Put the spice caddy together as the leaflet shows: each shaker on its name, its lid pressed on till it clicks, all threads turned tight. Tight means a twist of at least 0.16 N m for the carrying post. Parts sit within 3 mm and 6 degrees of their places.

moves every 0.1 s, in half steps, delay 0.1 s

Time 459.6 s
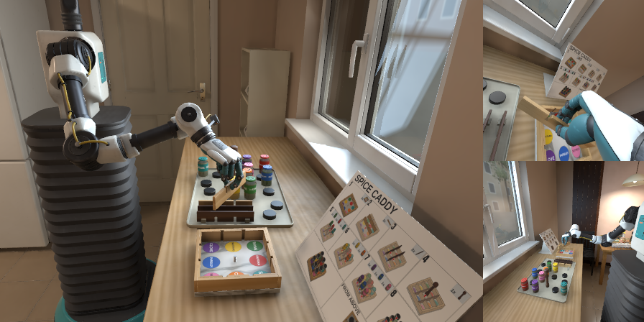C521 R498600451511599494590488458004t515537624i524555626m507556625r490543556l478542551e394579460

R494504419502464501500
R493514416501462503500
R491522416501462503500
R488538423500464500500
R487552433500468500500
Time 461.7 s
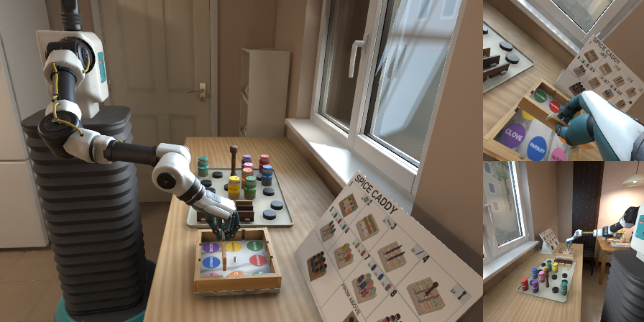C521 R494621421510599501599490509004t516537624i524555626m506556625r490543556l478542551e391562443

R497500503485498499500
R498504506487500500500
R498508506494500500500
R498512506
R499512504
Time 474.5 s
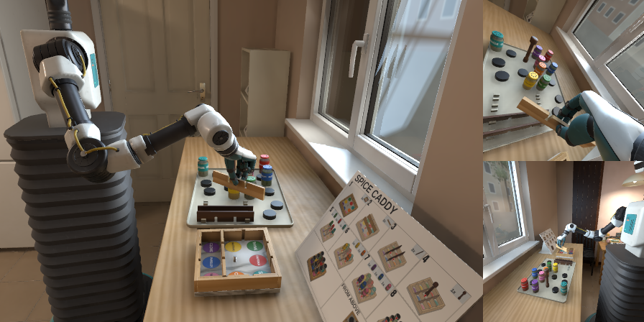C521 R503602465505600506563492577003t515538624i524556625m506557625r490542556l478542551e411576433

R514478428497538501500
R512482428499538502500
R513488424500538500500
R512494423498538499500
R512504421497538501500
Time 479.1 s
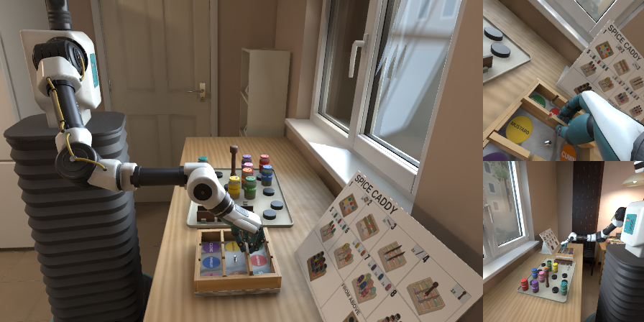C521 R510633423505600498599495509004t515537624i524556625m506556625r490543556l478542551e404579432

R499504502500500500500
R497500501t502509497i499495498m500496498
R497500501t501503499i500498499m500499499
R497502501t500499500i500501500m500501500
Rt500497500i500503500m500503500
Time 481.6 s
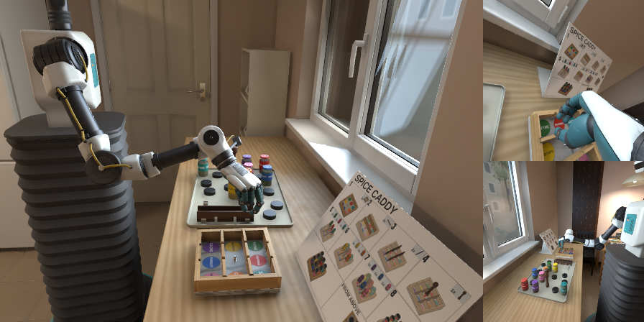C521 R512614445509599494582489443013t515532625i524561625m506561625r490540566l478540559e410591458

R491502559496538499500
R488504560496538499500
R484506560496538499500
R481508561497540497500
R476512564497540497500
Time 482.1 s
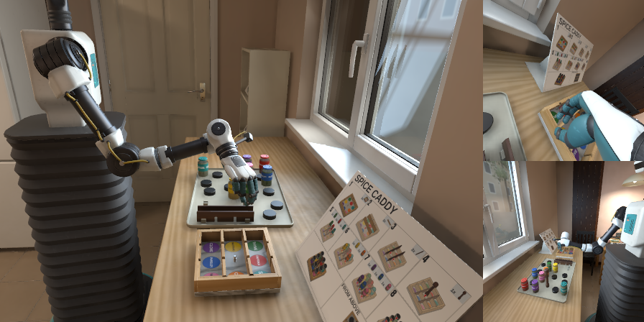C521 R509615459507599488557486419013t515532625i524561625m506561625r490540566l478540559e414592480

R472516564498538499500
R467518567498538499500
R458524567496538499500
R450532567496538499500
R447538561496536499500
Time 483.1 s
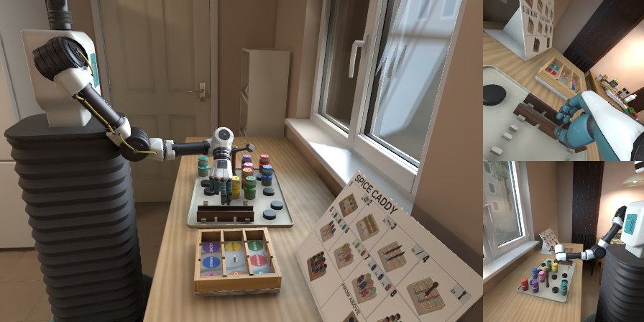C521 R493631485501598481504481402013t515532625i524561625m506561625r490540566l478540559e413589505

hold
hold
hold
R497502501
R496508500
R496512500
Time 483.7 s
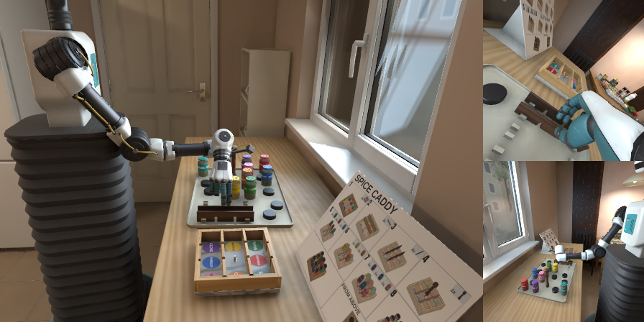C521 R493632485501598481504481402013t515532625i524561625m506561625r490540566l478540559e413589505

R497512501
R499512502500498500500
R499510502t500505500i500495500m500496500
R497508501
R498504499t500505500i499494500m500496500
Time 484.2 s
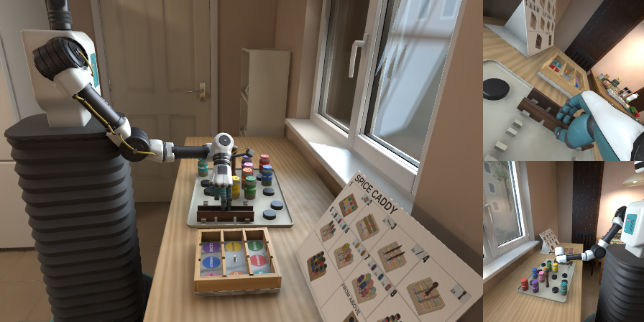C521 R493636485501598481505481402011t515533625i524560626m506560625r490540566l478540559e413589504

Rt500505500i499494500m500496500
R497498501t499500500i500499500m500496501
Rm500498500
Rt500507498i499496499m500499499r500500499
Rt501512496i499494498m500498498r500500497l501500498
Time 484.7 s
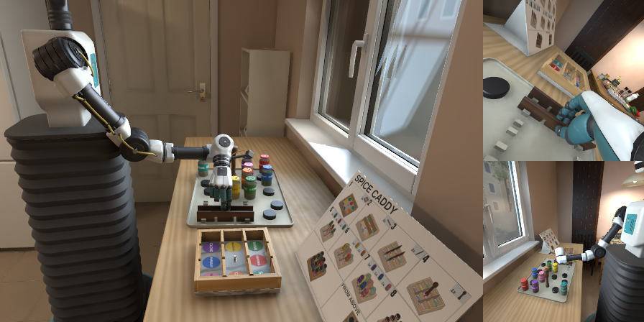C521 R493637485501598481505481402004t515536625i524555626m506555626r490540566l478540559e413589504

R497492501t502515495i498492497m500496497
R497482501t502513496r500500497l501500497
R497470501r500500497
R497462501r500500497l500500498
R497468501r500500497l500500498
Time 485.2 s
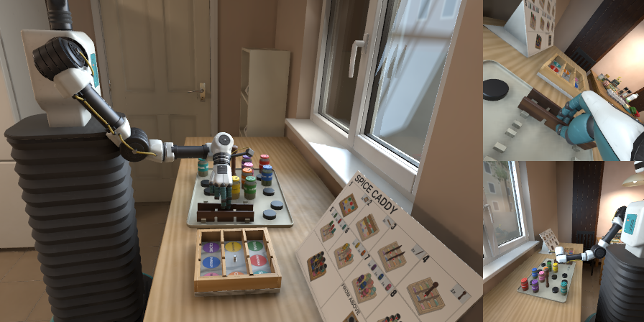C521 R493635485501598481505481402002t515538625i524555626m507555625r490540562l479540556e413589504

R497482501
Rm499495498r500501497l500501498
R499496502
Rl500501498
R498492499r499501498l500501498
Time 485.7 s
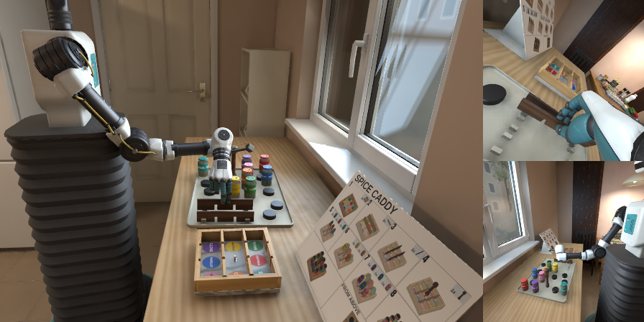C521 R493631485501598481505481402002t515538625i524554626m506556625r491541558l479541553e413589505

R499478491
R501460475
R507446447500502500500r500502499
R510444421
R515448403
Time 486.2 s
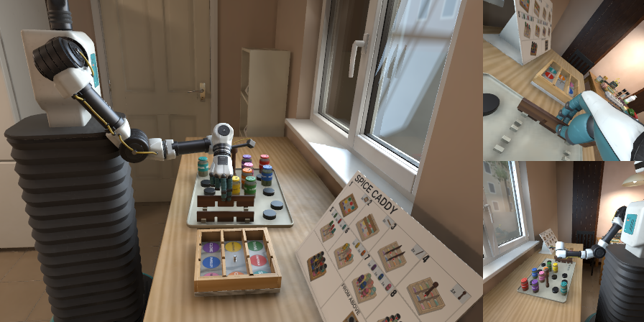C521 R494624480500598481504481402002t515538625i524554626m506555625r490542556l478542551e414589501

R514458399
R515464397502500501500
R516466395502498501500
R513470396503498499500
R514474394504496500500
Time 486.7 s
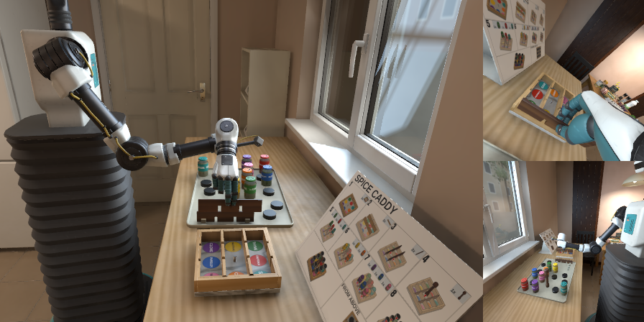C521 R499614453500598483505483402001t515538625i524554626m506555625r490543556l478542551e419589482

R513478392504496500500
R513484392504496500500
R509494395506496500500
R509502403506496500500
R505514429504496500500
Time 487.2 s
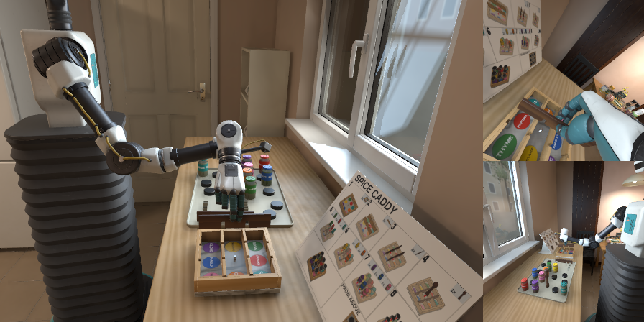C521 R503611425500599488508488401001t515538625i524554626m506555625r490543556l478542551e421584460

R501526462
R498528489500498500500
R499520497
R499514502
R499514502
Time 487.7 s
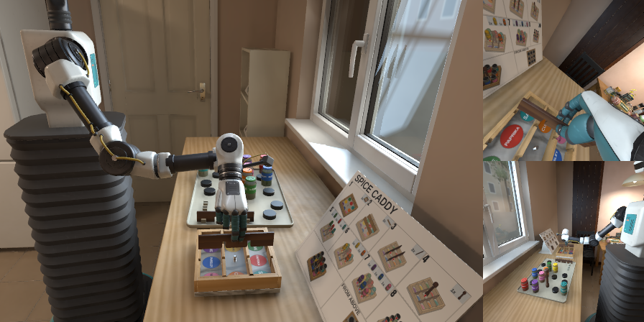C521 R504617414500599490510490401001t515538625i524554626m506555625r490543556l478542551e421582454

R497510503
R497506503
R497502501
R497500501
R497498501
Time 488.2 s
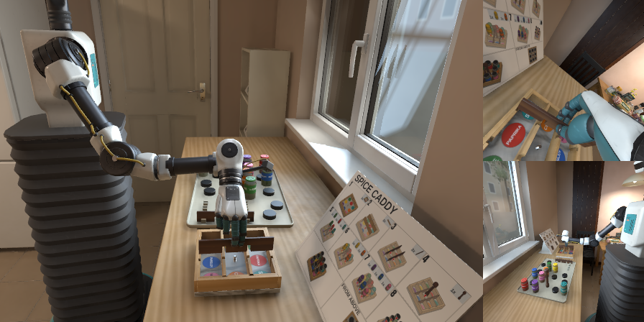C521 R504620414500599490510490401001t515538625i524554626m506555625r490543556l478542551e421583455

hold
hold
hold
R497506501501506503500
R498514499502510507500
R500516500
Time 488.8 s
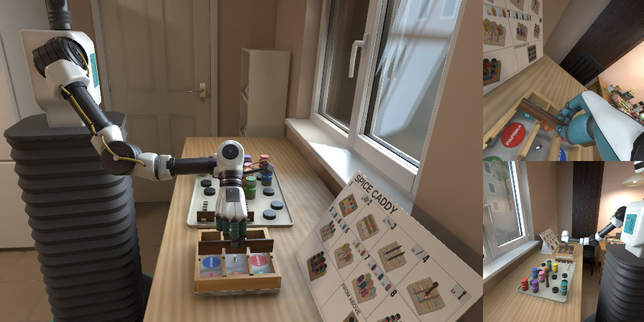C521 R503622414498600490508491401001t515538625i524554626m506555625r490543556l478542551e421582455

R499512502501502503500
R499510502
R499506502501500498500
R499506502500500494500
R497508503500500494500
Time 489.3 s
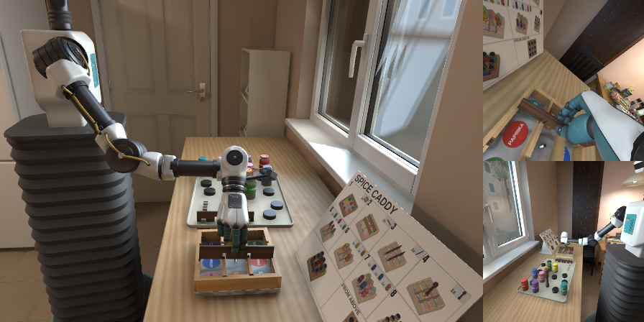C521 R504626414497600491506492401001t515538625i524554626m506555625r490543556l478542551e424581457

R495508502500500494500
R495508502500500494500
R496506500
hold
hold
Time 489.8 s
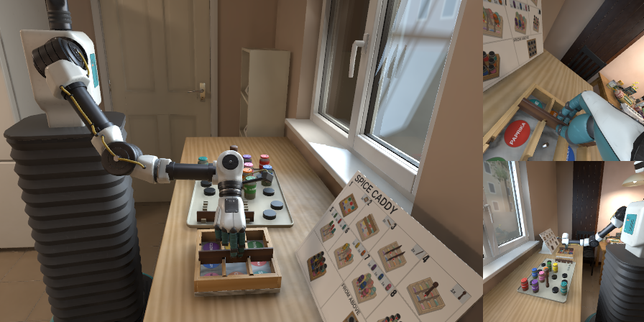C521 R504629414502600492505491401001t515538625i523554626m506555625r490543556l478542551e421583457

hold
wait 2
R497504501
R497514501
R497518501
R497518501
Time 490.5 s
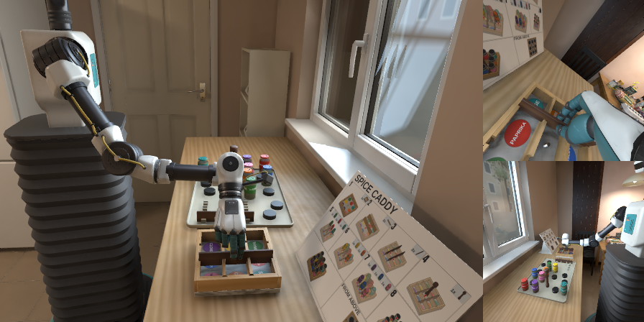C521 R503630414501600491505491401001t515538625i523554626m506555625r490543556l478542551e421583457

R497514501
R497510503
R499504502t504512496
R497502501t503509497i499495498m500496498
Rt501503499i500498499m500499499
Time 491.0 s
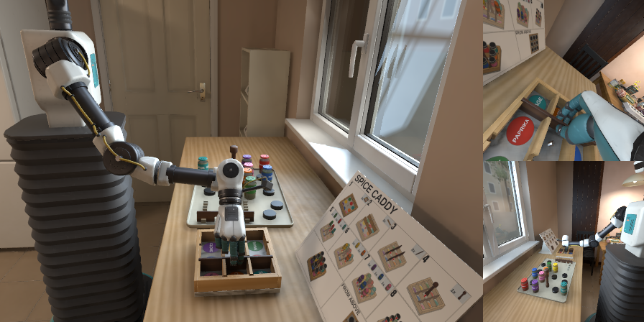C521 R504634414501600491505491401001t515538625i523554626m506555625r490543556l478542551e421583458

R497502501t500499500i500501500m500501500
Rt500497500i500503500m500503500
Rt500495500i500505500m500505500
Rt500495500i500506500m500506501r500498504l500499502
Rt500497500i500504500m500502501r500499503l501498506
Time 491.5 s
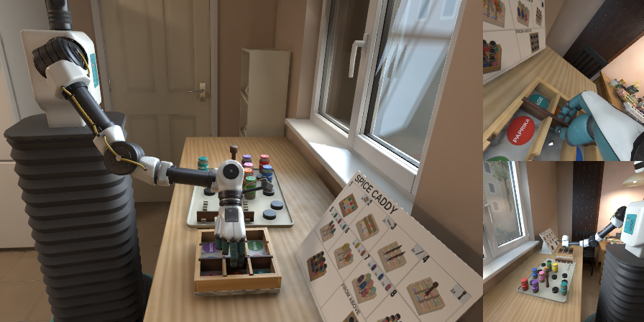C521 R504635414501600492505492401008t515535625i524557626m506559625r490543556l478542551e421583458

Rr500498507
Rt500501500r500500504l500499502
R497492501r500500504l500500502
R497476503r500500502
R497458507r500500502
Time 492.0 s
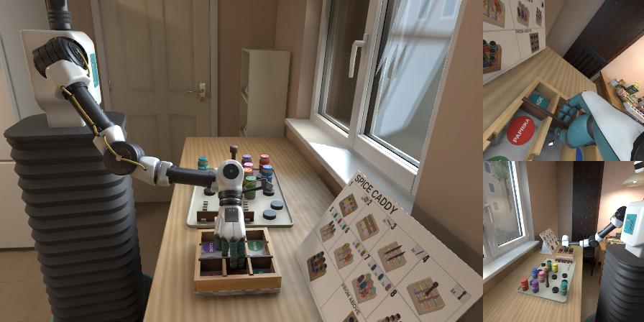C521 R504635414501600492505491401013t515533625i524561626m506561626r490541563l478539557e421583458

R493450530l500500502
R487454557r500499501
R483464585r500499501
R480474599r500499501l501500500
R480482606499502502500
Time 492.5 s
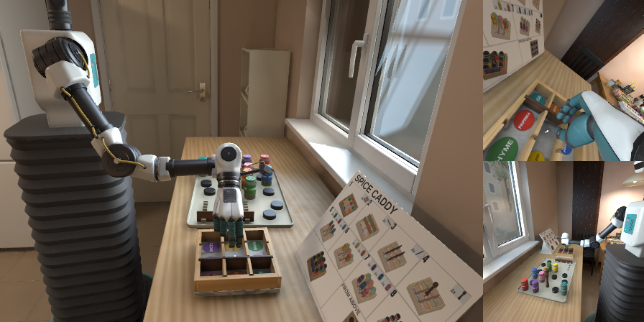C521 R501624427502600491506491401013t515533625i524561626m506561626r490540565l478539560e418588464

R480488606
R482492606
R480496606
R482500606498500499500
R482506606
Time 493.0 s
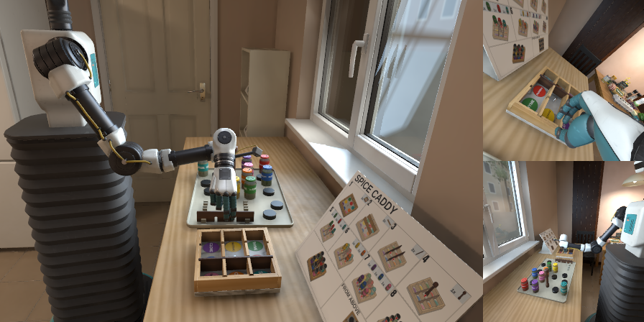C521 R497623452501600491505491401013t515533625i524561626m506561626r490540566l479539559e416591479

R484514599499500502500
R488522589
R492530561
R497534531
R496526509
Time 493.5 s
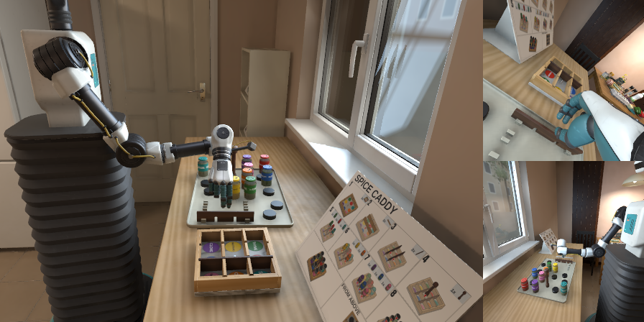C521 R494628475500599490505490401013t515533625i524561626m506561626r490540566l479539559e413591496

R497512503
R497502501
hold
hold
R497502501498502499500
R496508499
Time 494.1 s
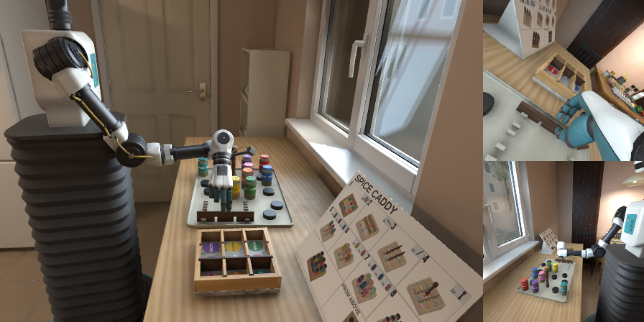C521 R494632476500600490505490401013t515533625i524561626m506561626r490540566l479539559e413591497

R496512499
R496512499
R497510501
R499510502t500506500i500494500m500494500
R499508502
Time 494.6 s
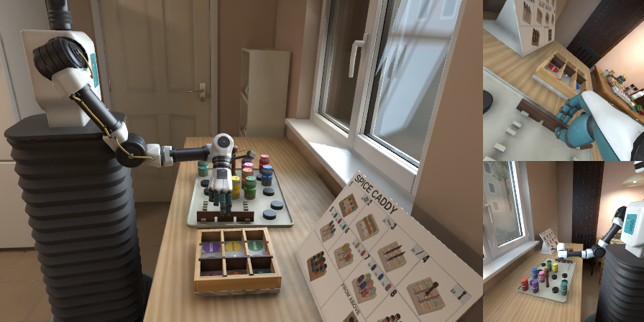C521 R494635476500599489504489401013t515533625i524561626m506561626r490540566l479539559e412591497

R497504501t500506500i500494500m500494500
R497500501t500503499i500494499m500499499
Rt501504498i500498499m500497498
Rt501509497i499497499m500496498r500500499l500500499
R497498501t501513496i498496498m500494498r500500497l500500497
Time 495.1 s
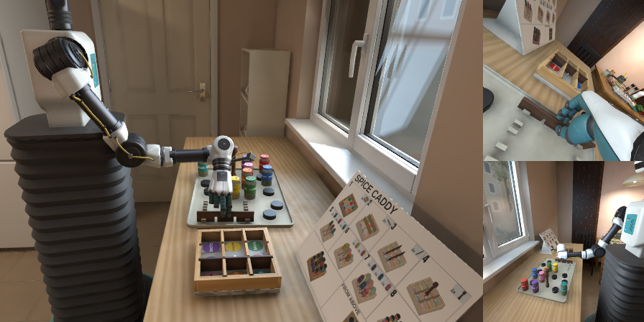C521 R494637476500599489504489401003t515537625i524555626m506555626r490540566l479539559e412591497

Rt501513496i498495498m500494497
R497492501i499494498r500500497l501500497
R497482501r500500497l501501498
R497470501l501501498
R497464501r500500497l500500498
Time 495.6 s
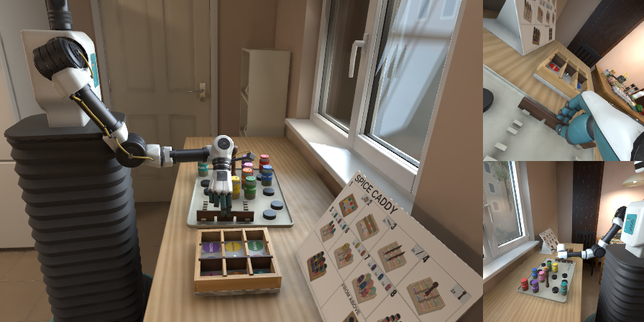C521 R494636476500599489504489401001t515539624i524555626m507555625r490540562l479540556e412591497

R499468502
Rr500501497l500500498
hold
R497496501
Rr499501499l500501499
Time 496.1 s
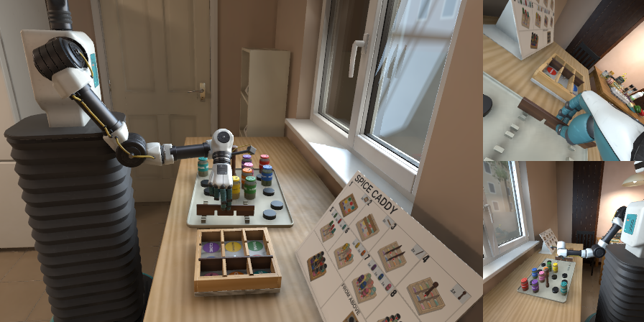C521 R494631476500599489504489401001t515539624i524555626m507555625r491541558l479540552e413591497

R498492499
R498476493
R503456480r500501499l500501499
R510442455500498500500
R516436429500496500500
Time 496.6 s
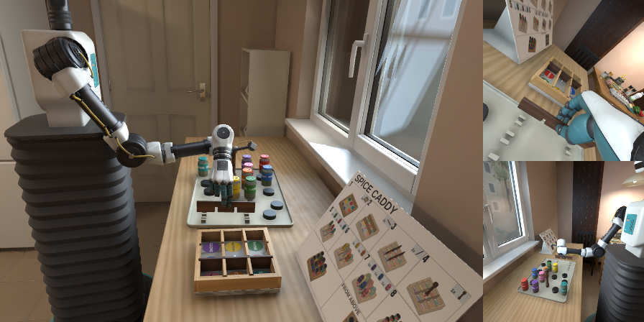C521 R494625473501599489504489401001t515539624i524555626m507555625r490542556l478542551e413591496

R518438413
R519446404502496501500
R517458402
R516466399500498500500
R514480399500498500500
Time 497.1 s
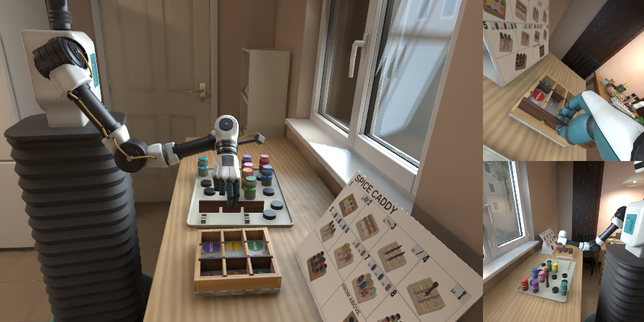C521 R500613448500600491507491401001t515539624i524555626m507555625r490542556l478542551e419589479

R510494405
R503512429501498498500
R500524460
R497526484
R499520497
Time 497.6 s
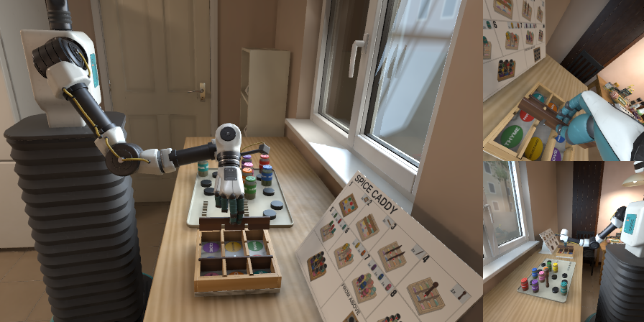C521 R502615430501600492509492401001t515539624i524555626m507555625r490542556l478542551e420586463

R497516503
R497514503
R497510501
R497506501
R497502501
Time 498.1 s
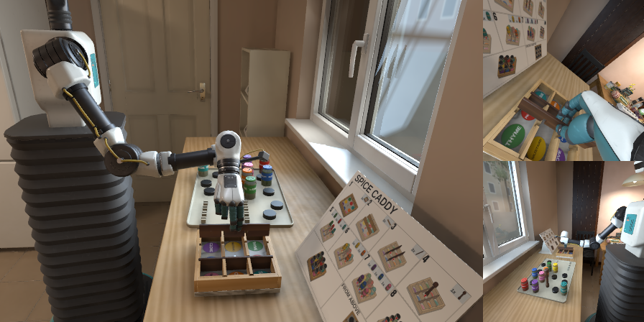C521 R502620430501600491508491401001t515539624i524555626m507555625r490542556l478542551e419587463

R497500501
hold
R497498501t502512496m499494498r500501500
hold
hold
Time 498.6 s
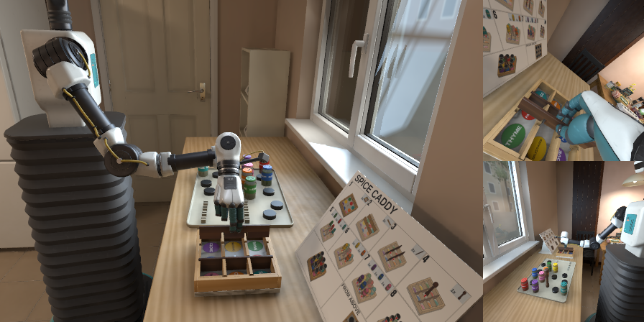C521 R502621430501600491508491401001t515539624i524555626m506555626r490543556l478542551e419587463

hold
R499504502498500506500
R501512503496500509500
R500514504
R499512504
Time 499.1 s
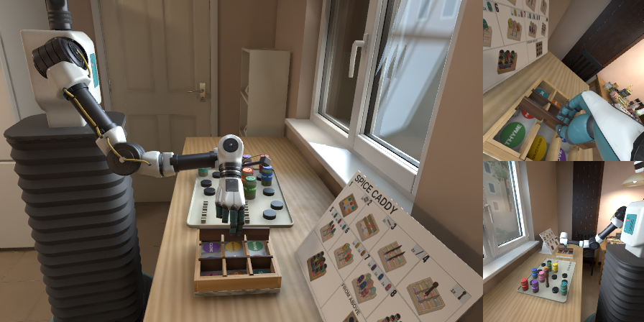C521 R502623430497599490509490401001t515539624i524555626m506555626r490543556l478542551e421586465

R497510501
R500508500501500498500
R499506502500500494500
R497506501500500494500
R495508502500500494500
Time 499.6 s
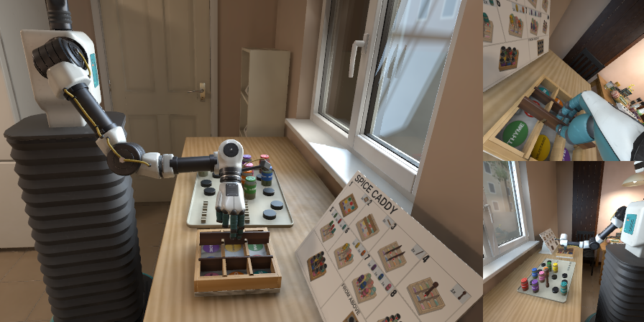C521 R502626430499599490509490401001t515539624i524555626m506555626r490543556l478542551e420586466

R496510500500500494500
hold
R499500502
hold
hold
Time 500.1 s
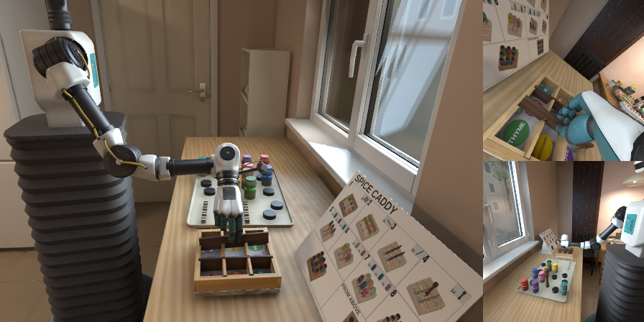C521 R502628430502599490508490401001t515539624i524555626m506555626r490543556l478542551e418588465

R499504502
R499512502
R499520502
R499520502
R499514502
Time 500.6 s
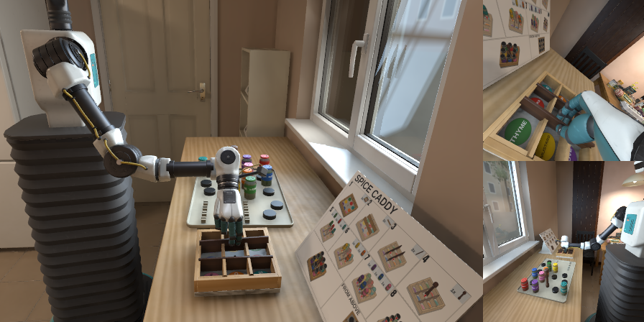C521 R502632430502600490508490401001t515539624i524555626m506555626r490543556l478542551e418588465

R499508502
R497504501
R497502501t502509497i499495498m500495498
R497502501t501503499i499498499m500498499
Rt500499500i500501500m500501500
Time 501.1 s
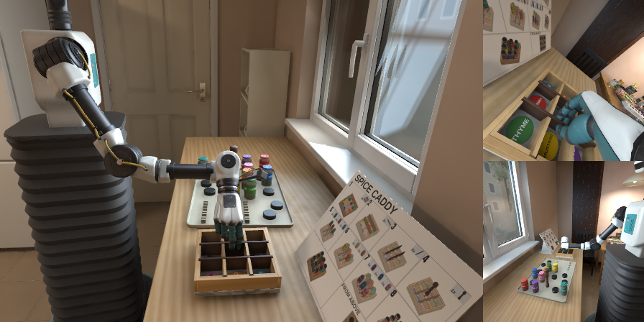C521 R502634430502599490508490401002t515538624i524555626m506555626r490543556l478542551e418588466

Rt500497500i500504500m500504500
Rt500495500i500505500m500505500
Rt500495500i500505500m500505500r500499502l501498502
Rt500497500r500498506l500499503
R497496503i500501500m500501499r500499504l501498506
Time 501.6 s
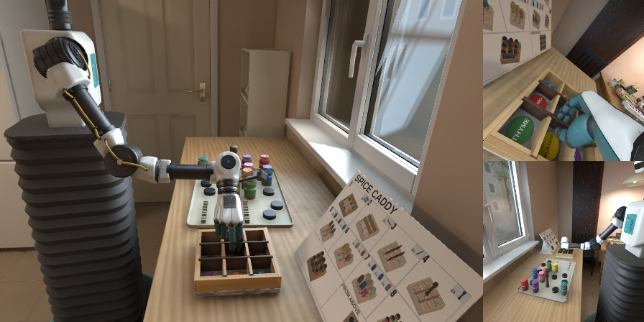C521 R502635430502600490508490401013t515533625i524561626m506561626r490542557l479541552e418588466

R497484503500498500500r500499503l500499504
R497462501500496500500r500500502
R499442504500486500500t500489500i500511500m500511500l500500502
R500428511502474501500t500484500i500516500m500516500r500500502
R501426520502464501500t500487500r500500502
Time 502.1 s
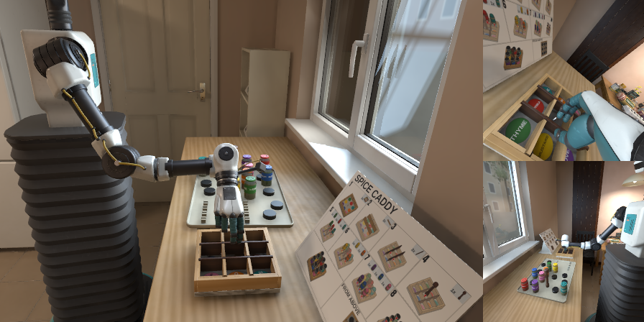C521 R502627430502600491515490402025t515527625i524567626m506567625r490541563l478539558e417589464

R505428527500460500500r500500502l500500501
R504438534500462500500r500500502
R507444539502462501500l501500501
R507452543502460501500r500499501
R508456546502460501500
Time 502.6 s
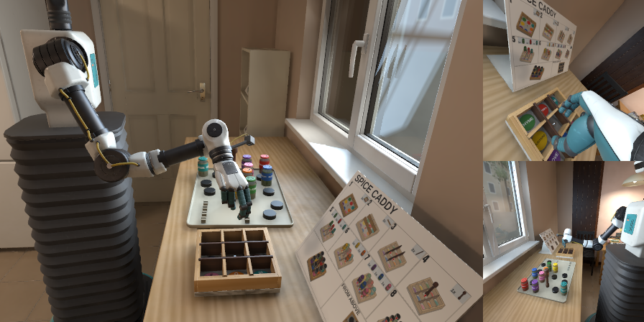C521 R504611438505600493548491413045t515517625i524577626m506577625r490541565l479539559e413590461

R510462548502462501500
R509464550502460501500
R509466550500460500500
R509470550500462500500
R509472550502462501500
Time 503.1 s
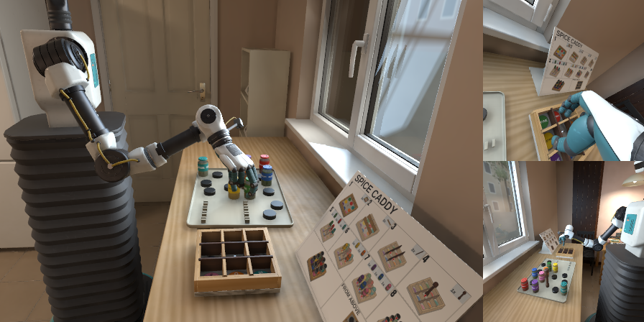C521 R507602451506600495576492435045t515517625i524577626m506577625r490540566l479539559e412590462

R507474550502460501500
R506476551502460501500
R508478552501462503500
R508478552499462502500
R508478554500460500500
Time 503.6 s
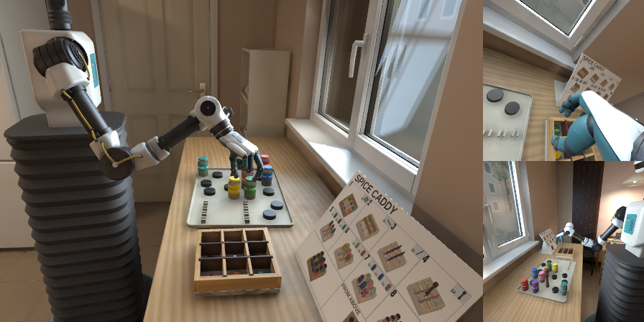C521 R509596464506600498594494465045t515517625i524577626m506577625r490540566l479539559e414590466

R506480553502460501500
R506480553502460501500
R505482555500460500500
R506484558500460500500
R507484556499462502500
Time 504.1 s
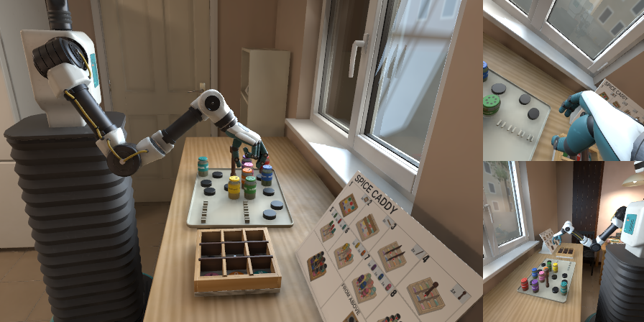C521 R511592478505600500600495501045t515517625i524577626m506577625r490540566l479539559e418589470

R506484558501462503500
R504484557502460501500
R504486559500460500500
R503486561500460500500
R502486563500462500500
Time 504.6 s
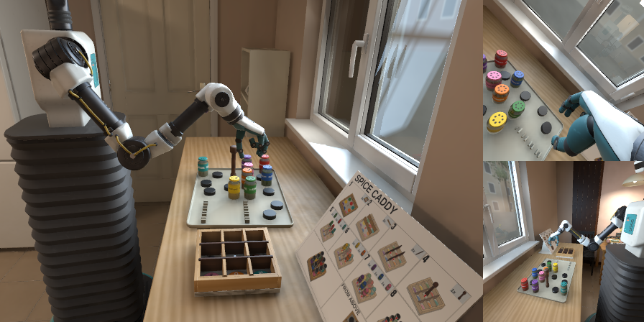C521 R513589493504600501593496536045t515517625i524577626m506577625r490540566l479539559e423586477

R502488563499462502500
R501488565499460502500
R500488568500460500500
R498488568500462500500
R497490571500462500500
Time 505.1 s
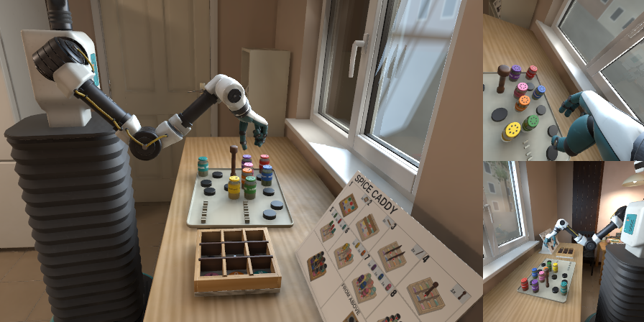C521 R514587509502600502575497566045t515517625i524577626m506577625r490540566l479539559e429581486

R496490573500460500500
R493492576500460500500
R492494578500460500500
R487496581499462502500
R484498584500462500500
